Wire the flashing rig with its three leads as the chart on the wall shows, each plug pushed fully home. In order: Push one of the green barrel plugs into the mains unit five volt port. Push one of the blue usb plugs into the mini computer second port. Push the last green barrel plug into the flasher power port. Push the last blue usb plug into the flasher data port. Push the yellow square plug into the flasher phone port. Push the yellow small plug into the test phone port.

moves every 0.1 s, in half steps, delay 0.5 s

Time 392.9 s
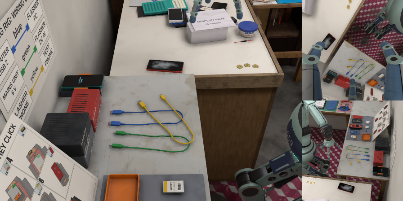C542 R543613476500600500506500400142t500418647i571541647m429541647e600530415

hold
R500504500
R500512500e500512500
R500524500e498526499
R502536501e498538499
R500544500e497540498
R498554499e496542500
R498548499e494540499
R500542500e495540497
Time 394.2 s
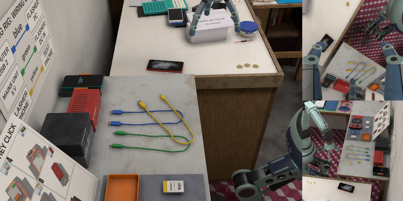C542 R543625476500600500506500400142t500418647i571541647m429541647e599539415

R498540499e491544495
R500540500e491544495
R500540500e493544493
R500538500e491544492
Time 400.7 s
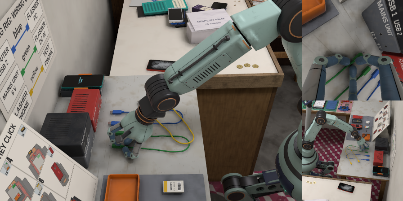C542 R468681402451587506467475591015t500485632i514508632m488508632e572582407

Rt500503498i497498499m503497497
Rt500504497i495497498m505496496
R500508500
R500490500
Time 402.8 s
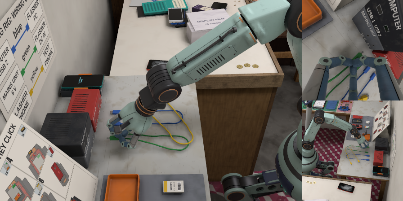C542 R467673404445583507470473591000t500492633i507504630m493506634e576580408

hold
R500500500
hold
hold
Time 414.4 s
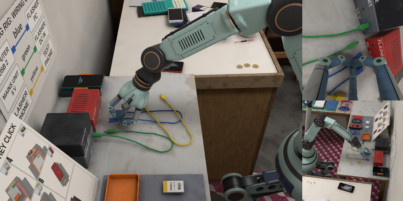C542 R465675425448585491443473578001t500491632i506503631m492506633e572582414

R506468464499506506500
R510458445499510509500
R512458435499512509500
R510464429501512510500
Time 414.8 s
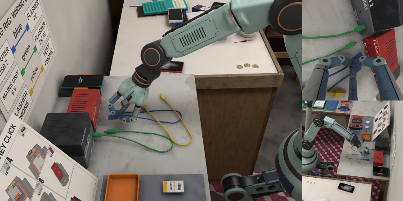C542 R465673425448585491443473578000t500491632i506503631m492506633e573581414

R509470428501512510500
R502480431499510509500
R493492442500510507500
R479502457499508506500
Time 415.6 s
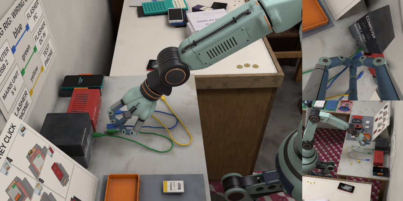C542 R468661402438578500458467585000t500491632i506503631m493506633e585576409

R495502501
hold
hold
hold
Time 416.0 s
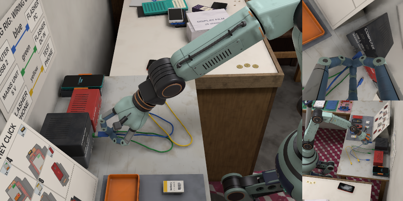C542 R461662398436577502461466586000t500491632i506503631m493506633e580578408

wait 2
R496500500503502499500
R491498499507506497500
R488498497508506495500
R487496499507504497500
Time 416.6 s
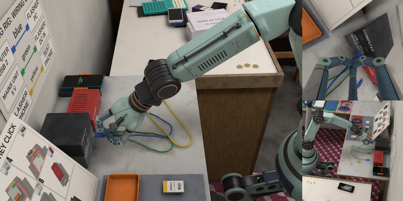C542 R460663398436577502461466586000t500491632i506503631m493506633e578579407

R490498501504504498500
R493500500
R493500500500500500500
R493500500
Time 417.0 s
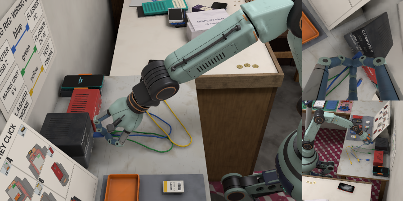C542 R458662398437577506463464586000t500491632i506503631m493506633e577580407

R493500500
R488500500
R486500501t500508495i492495494m511492491
R483500501t500509494i491495493m512492490
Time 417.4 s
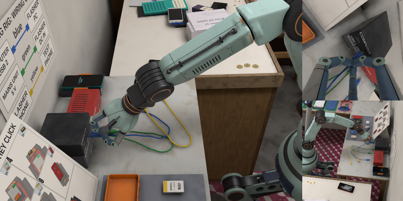C542 R456662398438578509465462586000t500491632i506503631m493506633e574581406

R483500501t500511493i490494492m514492489
R483502501
R486500501
hold
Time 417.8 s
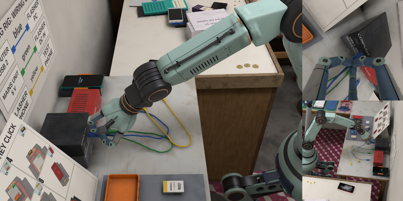C542 R455662398438578509464462586000t500491632i505503630m492505633e573582406

hold
hold
hold
R493502500t500515488i484491485m520489481
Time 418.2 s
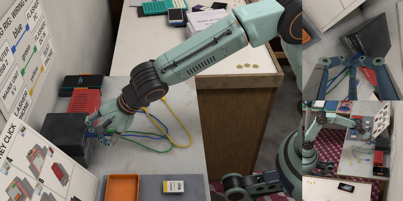C542 R453662398438578509464462586000t500491632i505503630m492505633e571583406

R497502501t500518486i482490482m522487477
Rt500513490i486492488m517490484
Rt500504496i497498497m507496494
Rt500497500i505503502m498501499
Rt500496500i506504502m497502499
Rt500496501i507504503m497502500
R500502500
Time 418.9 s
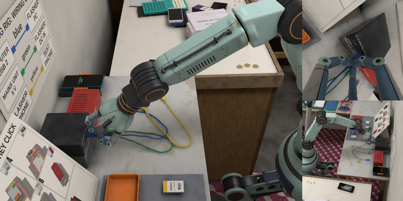C542 R453662398438578509464462586000t500491632i505503630m492505633e572582406

Rt500499500i502501501
R503498499t500501500
R511486497t500501500i499500500
R523472497t500497500i502501500m497501500
R539460498
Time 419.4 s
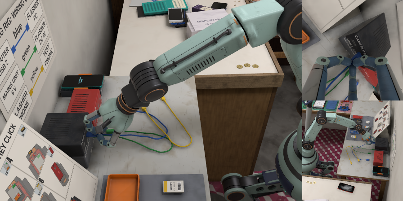C542 R453662398438578509464462586008t500487633i510506632m490506632e571582406

R548462501499498497500
R543492529497488493500
R532526559496478488500
R516550573495472485500
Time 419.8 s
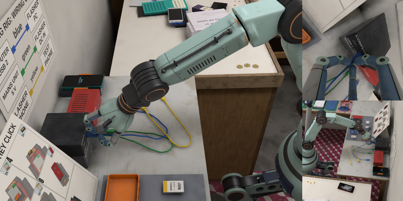C542 R454661398438578509464462586010t500487633i512507633m489507632e573582406

R505560576495472485500
R501562568496474488500
R500558558497476489500
R500552535498486492500
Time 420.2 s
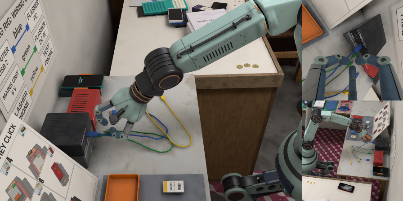C542 R463655400439579505460464584016t500484633i514508633m486508632e582577408

R501542514499494497500
R502524504
hold
hold
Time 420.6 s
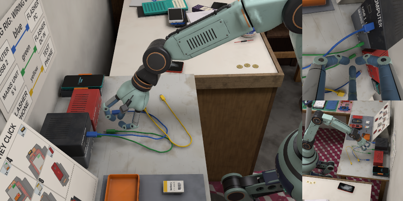C542 R466667415448585490441472575016t500484633i514508633m486508632e577580412

R498500499
hold
hold
hold
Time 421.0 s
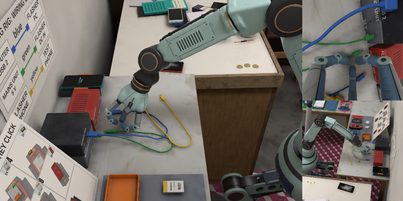C542 R466676419452586486434475571016t500484633i514508633m486508632e571582414

R492516490500506500500
R485532482500512500500
R485532486
R490522494500504500500
R494512499
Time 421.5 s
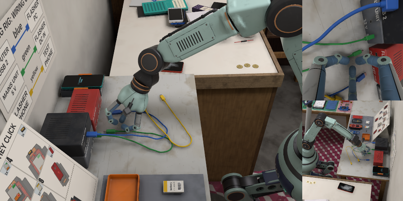C542 R466676419452586486435475571016t500484633i514508633m486508632e571583414

Rt500505501m503498501
hold
Rm503498501
Rt500504501m503497501
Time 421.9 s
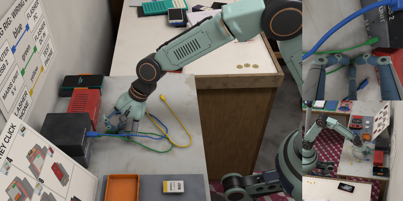C542 R463681417451587489438475575016t500484632i514508633m486508632e568584413

Rt500504500m504497500
Rt500505500m504497500
Rt500502499i498499500m502498499
Rt500503497i495497498m504496496
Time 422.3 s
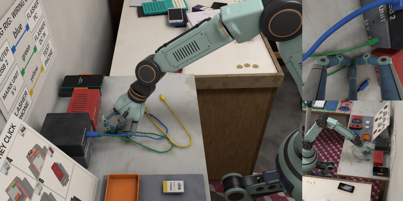C542 R463681417451587489439475575011t500488632i514508632m489507632e567585413

R497506501t500504497
R497488501
R498468499t500504498
R500458500m505496496
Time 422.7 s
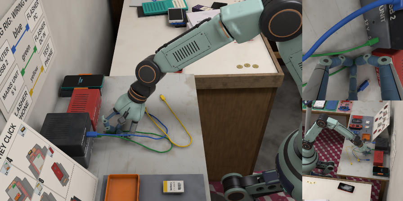C542 R463681417451586489439475575007t500492633i514508632m492506633e567585413

R500462500t500504497i498499499m506495496
R499476502t500505497i498499499m506494495
hold
R500500500
Rm506494495
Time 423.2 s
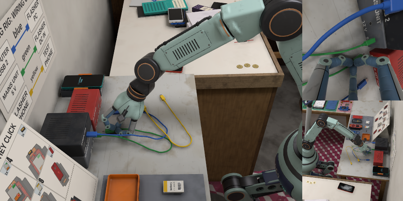C542 R462678417451587489439475575003t500492632i510506630m492506633e569584413

R501498503
R506490525500508504500
R511486547498518511500
R512494561498524515500
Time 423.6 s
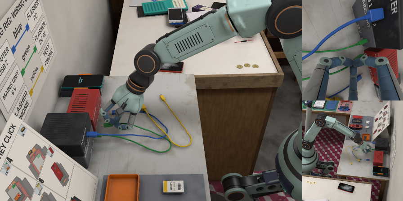C542 R462673417451587489439475575002t500493632i508505629m493506633e571583413

R506510562499524513500
R490522543499516509500
R479524520
R484514504502502501500
R496504500
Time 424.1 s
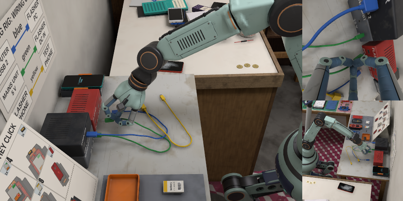C542 R463671422447585492445473579002t500493632i508505629m493507633e573581413

hold
hold
hold
R500500500
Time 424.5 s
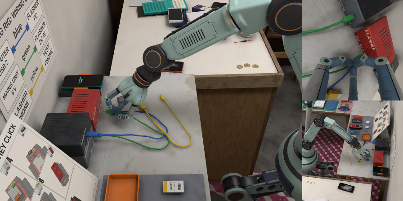C542 R461675431441581497456471585002t500493632i508505629m493506633e572582415

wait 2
R494500499499498497500
R488500497
R485500498500496496500
R487498499500496496500
R489498498
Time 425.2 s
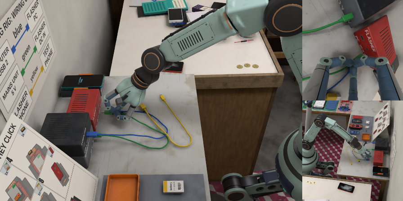C542 R461675431441581498457470585002t500493632i508505629m493506633e571583415

R491500499
R491500499
R493500500
R491500499
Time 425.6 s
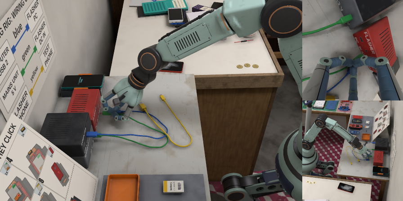C542 R459675431443582497455471584002t500493632i508505629m493506633e569584415

R488500500t500506496i497498498m508493494
R486500501t500507496i496498498m509493493
R483500501t500508495i495497497m510492492
R480500502t500509494i494496496m512491490
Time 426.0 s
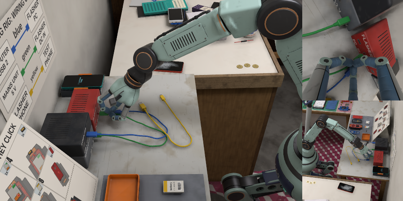C542 R457675431444583497454472584002t500493632i508505629m493506633e567585416

R480500502t500510493i493496494m513491489
Ri493496494m514490489
Rt500511493
hold
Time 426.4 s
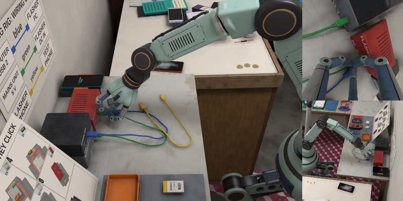C542 R455675431444583497454472584001t500493632i507504629m493506633e566586416

hold
hold
R491500499t500516489i488493489m520488482
R496500500t500518486i485491485m523486477
